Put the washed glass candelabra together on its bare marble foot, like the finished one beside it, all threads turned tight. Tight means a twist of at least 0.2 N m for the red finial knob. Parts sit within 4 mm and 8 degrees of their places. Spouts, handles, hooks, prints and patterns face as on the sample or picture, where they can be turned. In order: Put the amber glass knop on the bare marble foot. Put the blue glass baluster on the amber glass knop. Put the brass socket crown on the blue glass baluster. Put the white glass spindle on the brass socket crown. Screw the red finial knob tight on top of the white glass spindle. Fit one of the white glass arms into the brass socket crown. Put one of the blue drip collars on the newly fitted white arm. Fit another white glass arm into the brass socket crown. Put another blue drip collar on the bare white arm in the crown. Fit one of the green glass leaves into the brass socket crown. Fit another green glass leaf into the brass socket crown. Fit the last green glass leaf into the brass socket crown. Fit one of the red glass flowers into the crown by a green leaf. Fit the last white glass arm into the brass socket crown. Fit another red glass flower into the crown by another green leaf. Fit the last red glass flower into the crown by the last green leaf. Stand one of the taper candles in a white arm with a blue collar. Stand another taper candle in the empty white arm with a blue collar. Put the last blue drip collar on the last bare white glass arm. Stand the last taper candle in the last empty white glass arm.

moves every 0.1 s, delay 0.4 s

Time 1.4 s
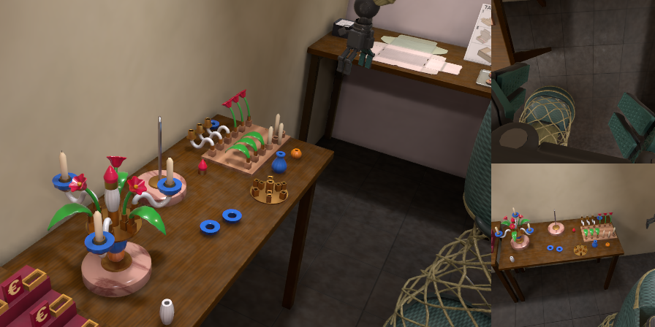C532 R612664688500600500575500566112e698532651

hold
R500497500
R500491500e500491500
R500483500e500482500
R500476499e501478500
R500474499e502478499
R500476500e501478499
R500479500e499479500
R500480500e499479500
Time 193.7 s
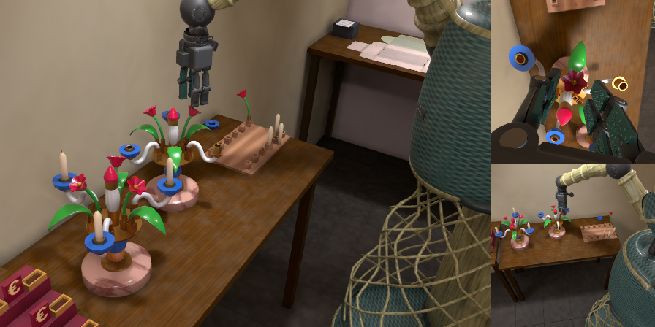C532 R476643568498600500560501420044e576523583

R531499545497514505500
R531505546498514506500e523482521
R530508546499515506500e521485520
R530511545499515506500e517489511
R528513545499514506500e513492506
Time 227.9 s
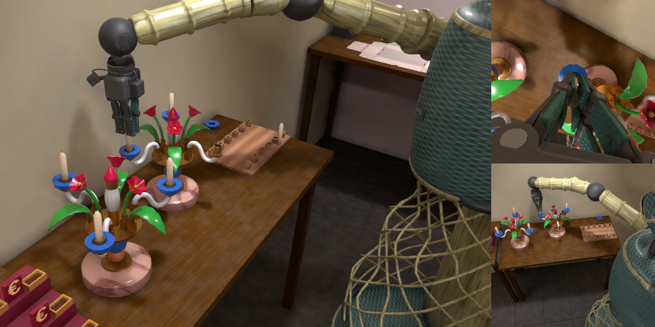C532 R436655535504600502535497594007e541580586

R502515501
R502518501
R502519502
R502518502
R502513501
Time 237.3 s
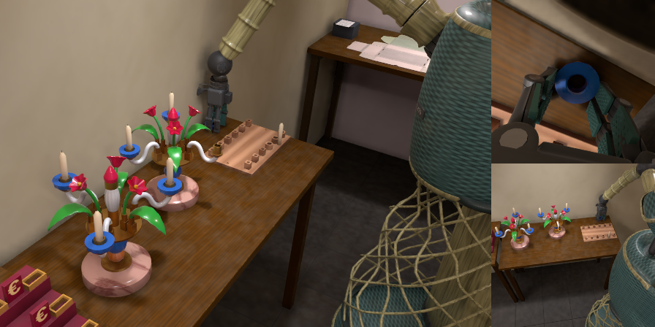C532 R491717665500600499531500595052e559561676

R500466488501501500500e511476495
R500459477e511471488
R499458469
R499460464500500500500
R500462461
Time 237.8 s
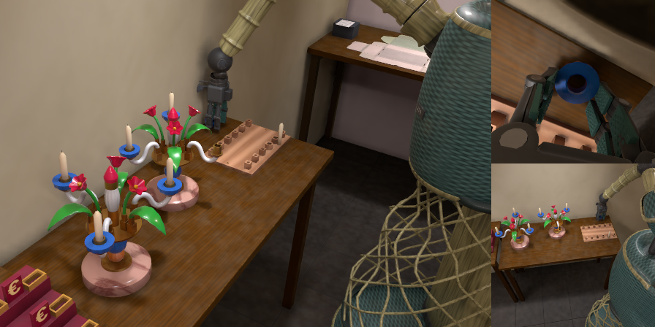C532 R491713665500600499531501595051e561558675

R500464461500500500500
R500465459
R500466457e508477477
R501468457500501500500e508479477
R501469456e508480475
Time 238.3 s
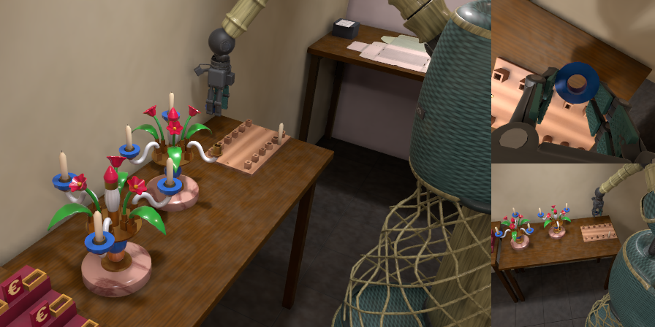C532 R491691648499600500532500595051e566541665

R501471456e508481475
R501471454500500500500e507483474
R501472454500500501500e507484474
R502474453e507485473
R501475452e506487472
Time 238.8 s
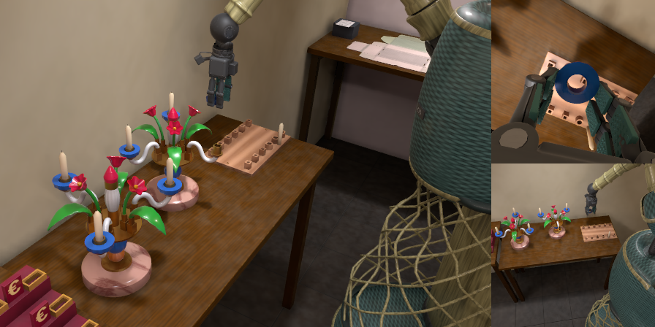C532 R492672625499600501533500594051e571528651

R501477451e504490471
R501479450500501500500e504491471
R501481449e503493470
R501485449500500501500e501496469
R500488448
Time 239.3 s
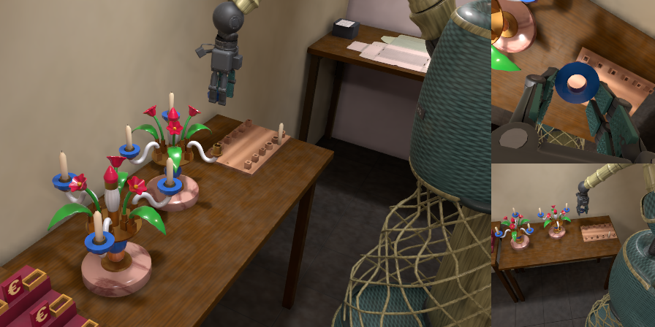C532 R494658599498600501533500594051e576519636

R499493448
R499499448
R497509452
R497517458500501501500e487514470
R497522472e487514479
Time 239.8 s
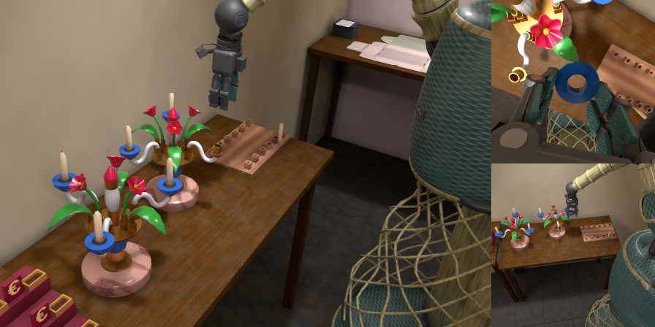C532 R495648571497600502534499594051e578516618

R497521486e489512487
R499513496e494507494
R500504499
R501500500
hold
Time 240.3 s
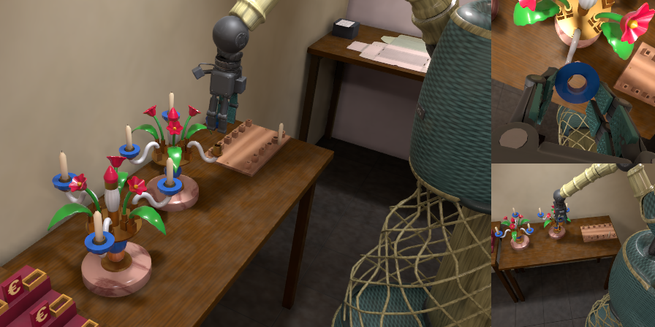C532 R495654548496600503535499594051e573521600

R501501500
R506509496499500500500
R510516492498499500500
R507517493498499501500
R503514497
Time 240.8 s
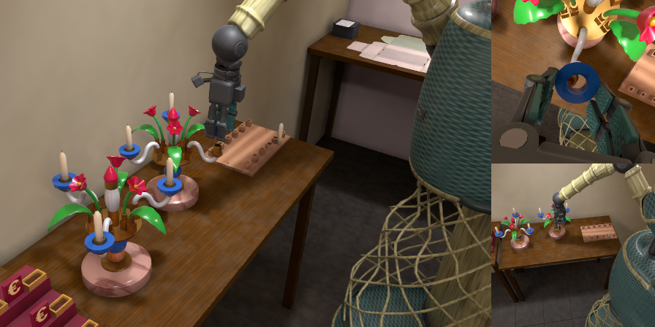C532 R495657546496600502535500594051e572523598

R501512499499500500500
R500509500
hold
R500501500
hold
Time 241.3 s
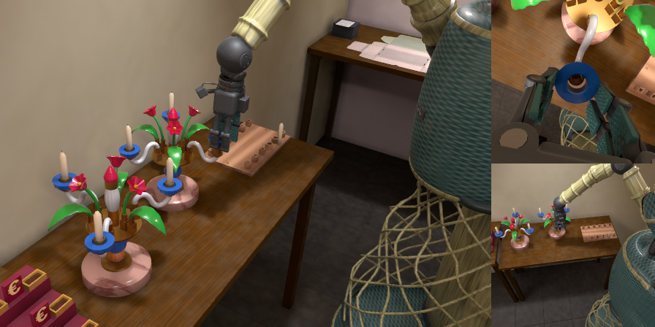C532 R497665544495600499534502594051e570525596

hold
R500504500
R500508500
R500509500
R500507500
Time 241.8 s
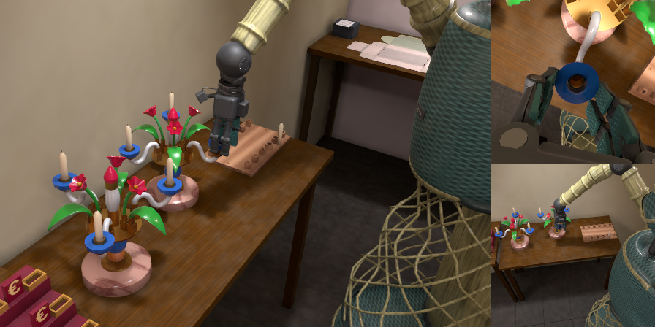C532 R497667544495600499534503594051e569526596

R500503500
hold
hold
R500500500500500500511
hold
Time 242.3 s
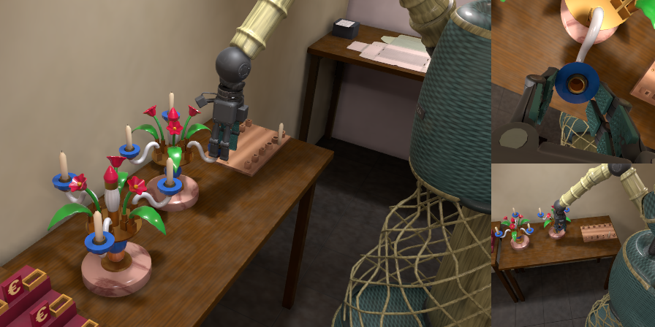C532 R497671544496600499534503594051e568528595

hold
hold
hold
hold
R501490500
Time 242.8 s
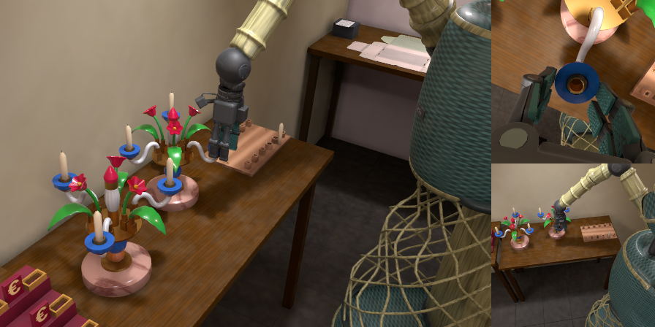C532 R497671544495600499534503594063e568528595

R502478501
R504470505500496500500e511485517
R508468512500491500500
R513470525500486499500
R520475536500484499500
R524481543500483499500
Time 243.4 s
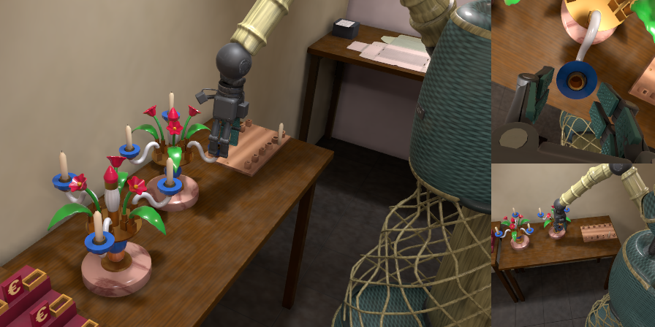C532 R497666544495600499534503594062e570525596

R525487546501483499500e518487550
R526493547501483499500e517491551
R526497547501483499500e517494550
R526501547501483499500
R526503547501483499500
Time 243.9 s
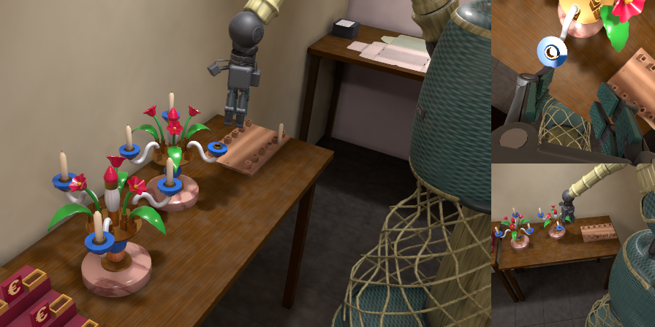C532 R506652560496600498509503600062e578515617

R527506547501483499500
R527508547501483499500
R526510546501483499500e518507546
R525512546501483499500e519509546
R526514546501483500500e520509543
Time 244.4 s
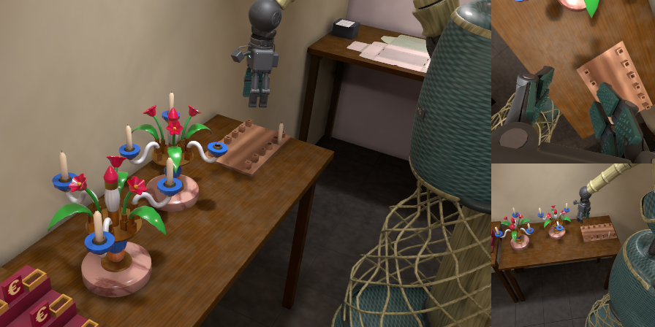C532 R519650586498600498477502597062e587512645

R526516545502483500500e519510540
R525518544502483499500
R524521542501483499500
R523526540501483500500
R520529536502484500500e507516526
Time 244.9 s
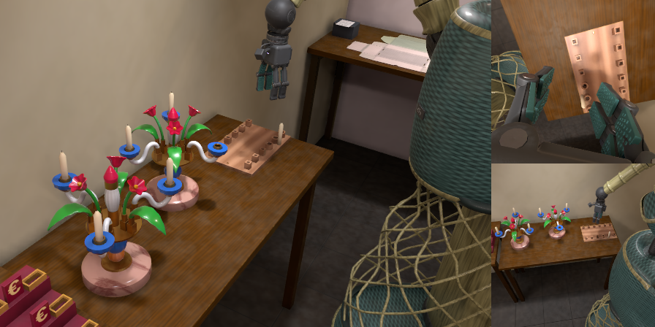C532 R533656612499600498446501584062e597515671

R513529524502487500500
R507526512501490500500
R503516504
hold
hold
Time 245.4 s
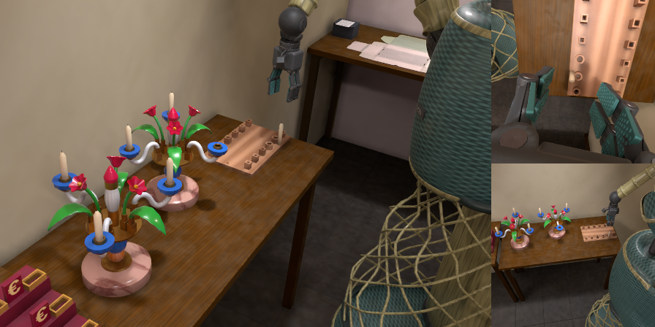C532 R545669635500600499422500563062e605524691

hold
hold
R499500499
R499500499
hold
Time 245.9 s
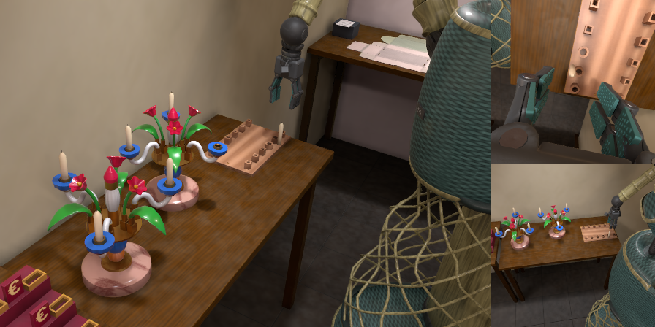C532 R547676638500600500417500555062e602527692

hold
R500508500500500500467
R501517499
R501522499500499499500e481509495
R501522499e481510496
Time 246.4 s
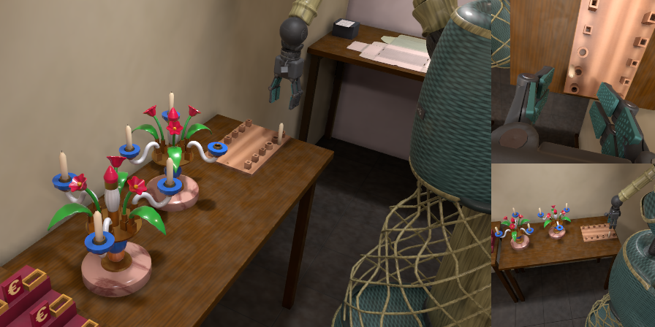C532 R546677638500600500417500556062e602527692

R501522499e481510494
R501523499e480510492
R501525499e478511490
R500527499e476512489
R500526499
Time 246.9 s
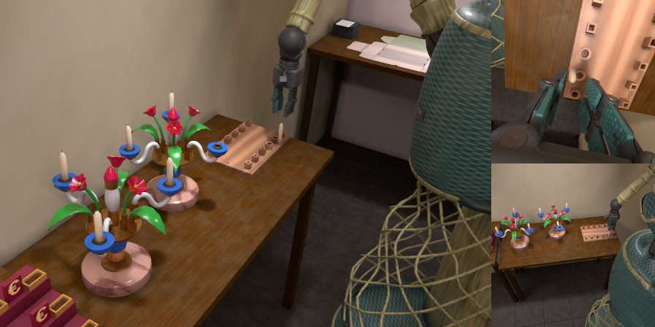C532 R546685638501600500416501555029e594530689

R500522500
R501513500
hold
hold
hold
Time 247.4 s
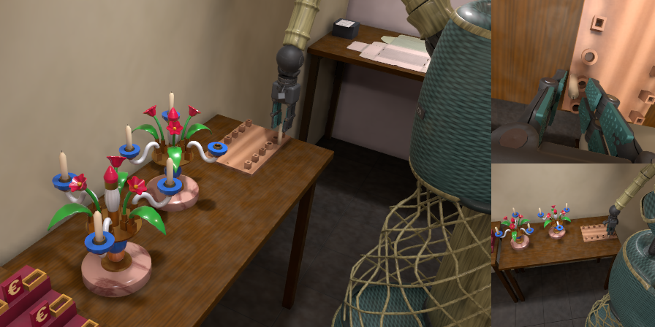C532 R547700638501600500416501555029e582537683

hold
hold
R500500500500500500470
hold
hold
hold
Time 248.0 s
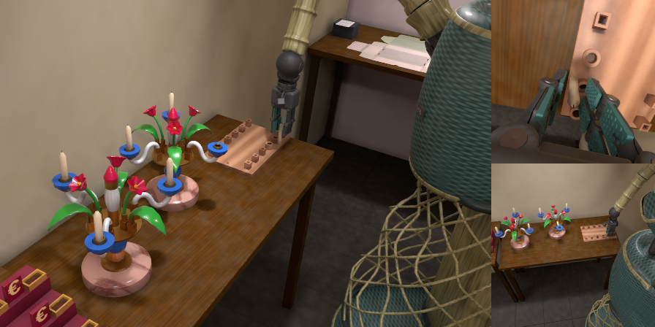C532 R547703638500600500416500555029e579538681

hold
hold
R500494499
R500484499
R500474499e522489512
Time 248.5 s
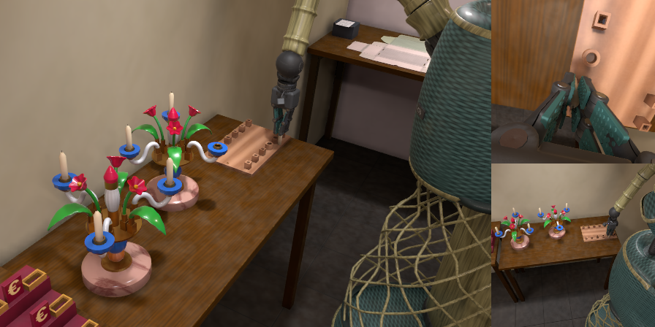C532 R547703638500600500416501555007e579538681

R499468498500499500500e527487514
R495464491500497500500e525486509
R488461481500495500500e519486502
R483461472501495500500e510487495
R481463466501495500500
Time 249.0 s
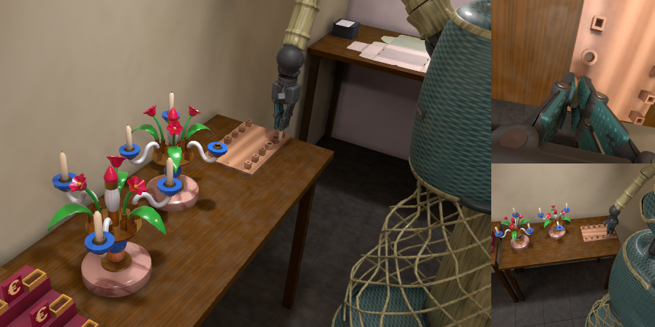C532 R547697638500600500416500555007e584535684

R480466463500494500500
R479467461499494500500
R478469461499494501500e493495485
R479471461500495501500e491496484
R479472460500495501500
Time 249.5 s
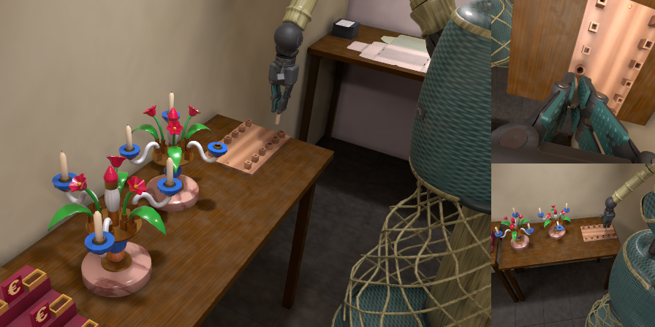C532 R540676627500600501412499548007e592527684

R479473459499494501500
R479473458499494500500
R479474458500495500500
R479476458500495501500e486499477
R479476457499494501500
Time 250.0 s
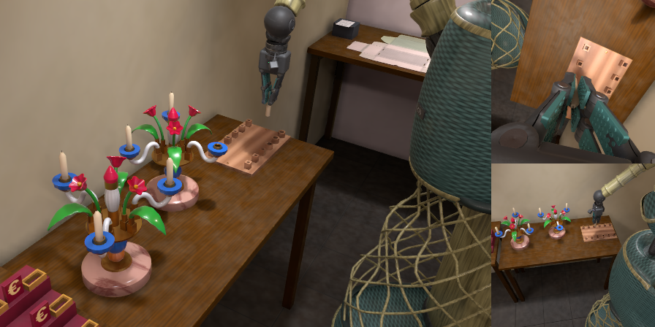C532 R529659605499600501408498538007e589523673

R478477457499494501500
R477480457500494501500
R476483455500494501500
R476485455499495501500e480507470
R474491456499495501500e478511470
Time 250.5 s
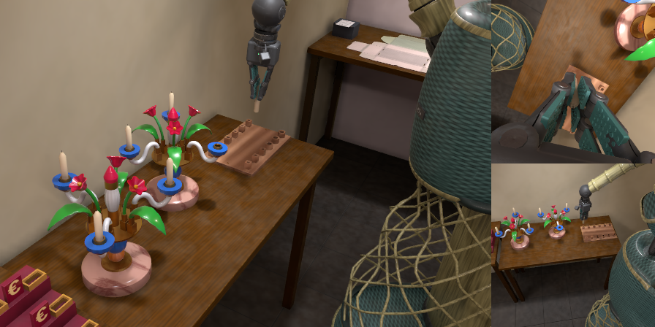C532 R519645581498600501404498528007e582522660

R472498457499494501500e476514467
R472508461500495501500e475518468
R474518470500496501500e476520473
R480524483499496501500
R487525496499496501500
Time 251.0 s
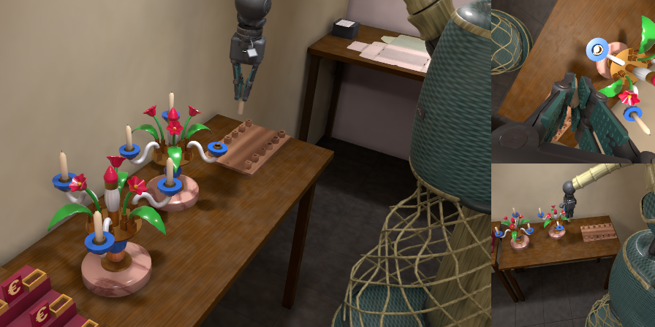C532 R506636556497600500402497518007e572524641

R494518502
R499508502
hold
hold
hold
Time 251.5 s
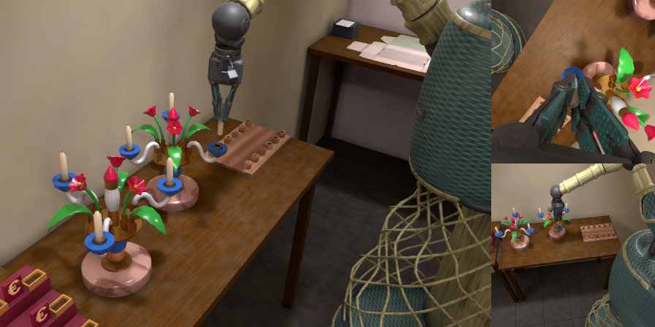C532 R494645542497600500400497509007e561534628

hold
hold
R501500500
hold
hold
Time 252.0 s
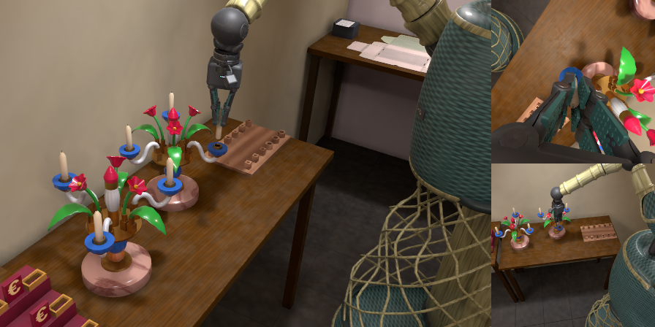C532 R494647543496600499400496508007e560535628

hold
R501509504500500501500
R502518508501500502500
R501518507
R500512502500500501500
R500510500e496505500
R500508500e496505500
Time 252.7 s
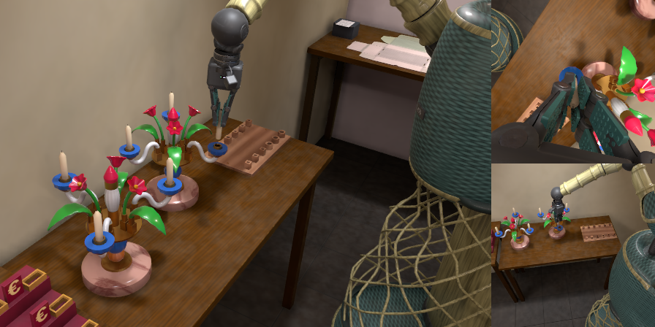C532 R494648544496600500400496508007e560535629

R499506500e498503500
Re498502499
hold
hold
R499509501
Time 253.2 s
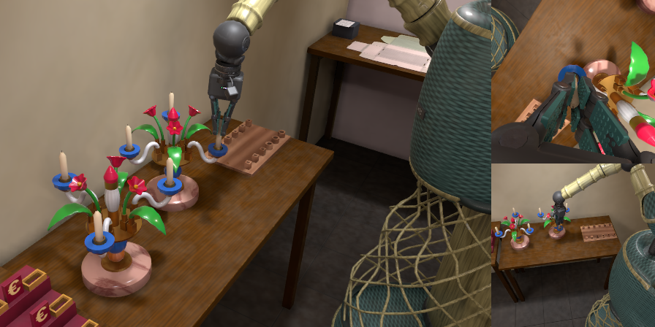C532 R494655545494600500401494508007e559537628

R499514501
R498518501
R497519501
R497517501
hold
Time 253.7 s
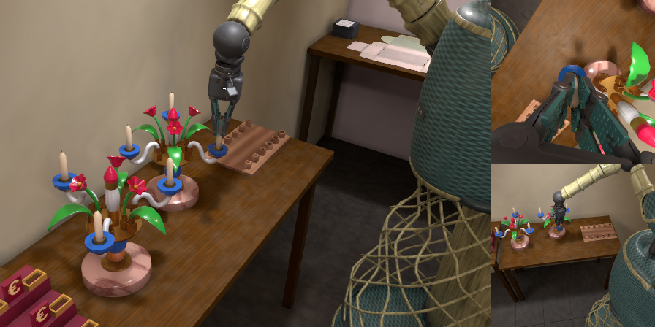C532 R494656545494600500401494509007e558537628

R498506501
R498502501
R499502501
R499502501
hold
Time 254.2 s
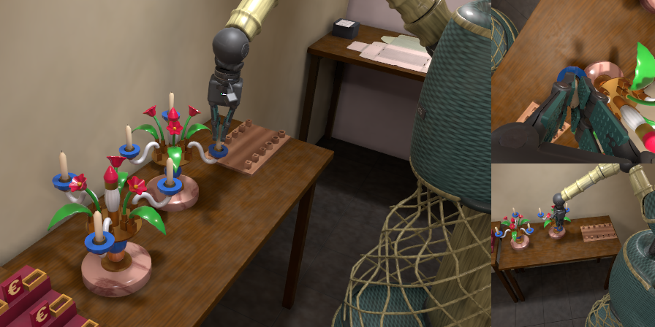C532 R494659545495600499401495509007e557539627

hold
R499505501
R499507501501504501500
R499507501500523500500e503495487
R498508501498544500500e507488476
R498508501498553500500e510484468
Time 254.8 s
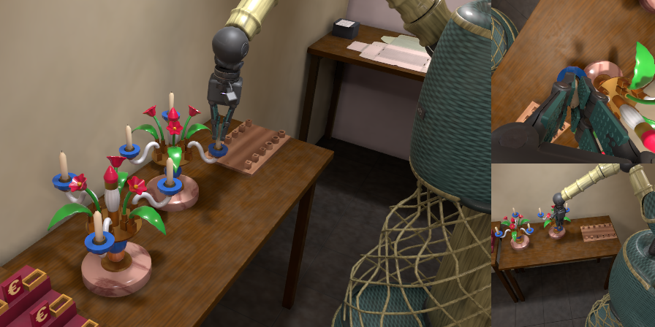C532 R494659545494600499401495508007e557538628

R499507501499555500500e512483464
R499507501499555500500
R499507501498555500500
R499507501498555500500
R499507501498556500500e512491461
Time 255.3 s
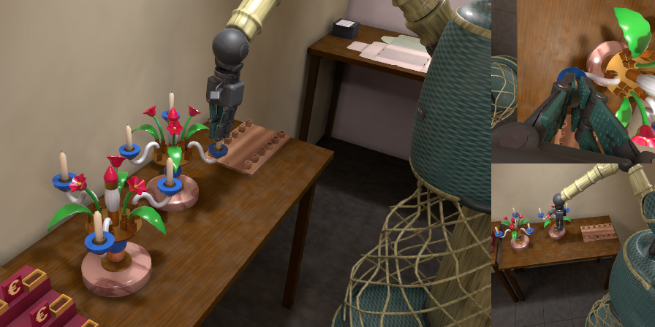C532 R494660545494600500426496567007e561533620

R499507501499556500500e512493460
R499507501499552499500e512495461
R499503501499533500500
R500500501
R500500502
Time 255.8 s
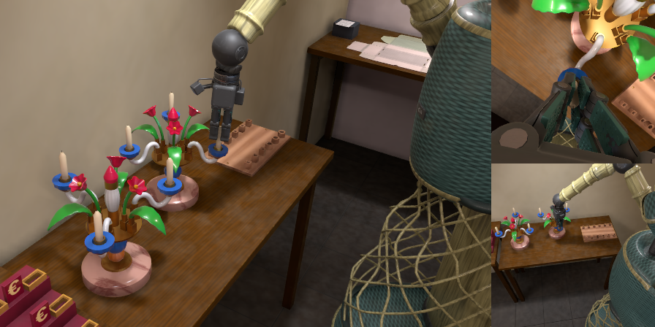C532 R494660545495600500520501598007e569525601

hold
R500501500501501500500
hold
R500501500501500500517
hold
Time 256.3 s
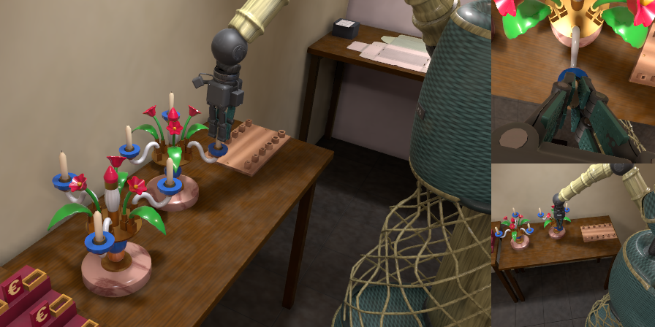C532 R494660546495600500555503583007e574523592

hold
hold
hold
hold
hold
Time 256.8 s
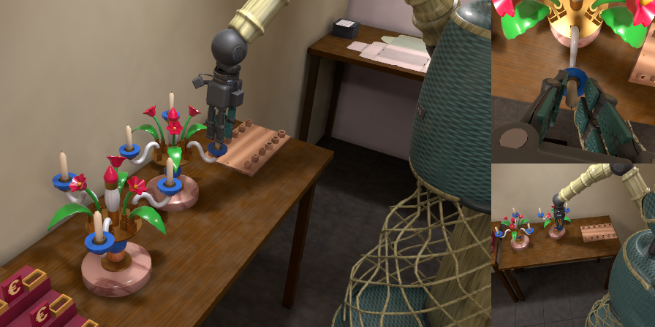C532 R494660546495600501555502583024e574523591

R500491500
R501481500
R502474500
R503473499
R505472500
R510473501
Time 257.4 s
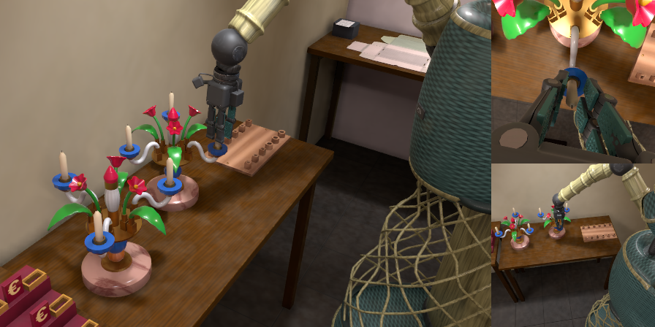C532 R494658546495600501556502583024e575522591

R522472502e523480510
R535474502
R542478502
R542482502
R533485501500500499500
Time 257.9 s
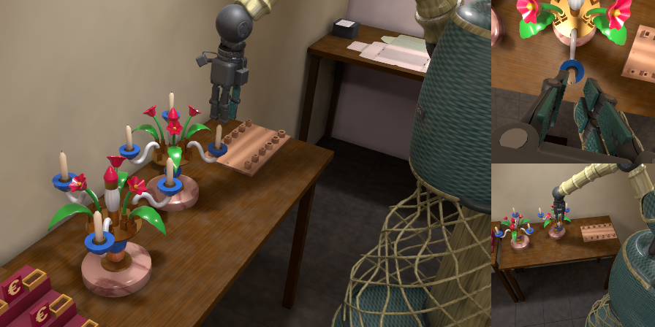C532 R497644546495600501556502583024e583514594

R523487500
R511492500
hold
hold
hold
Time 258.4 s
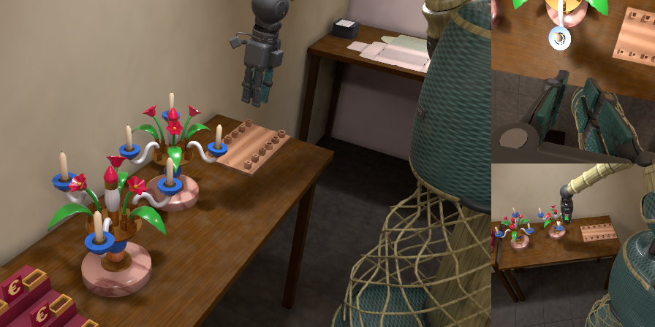C532 R517632547494600501555502583024e600502598

hold
hold
hold
R500500500
hold
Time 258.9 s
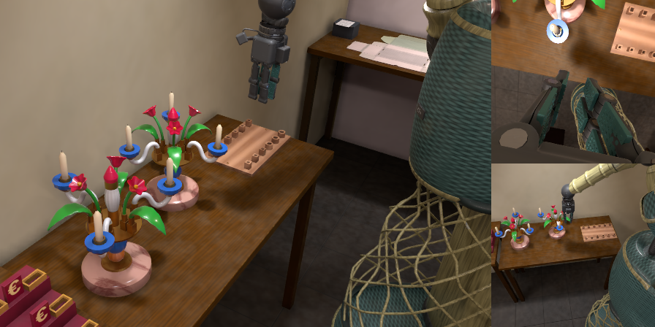C532 R519630548495600501556502583024e603500599

hold
hold
hold
hold
hold
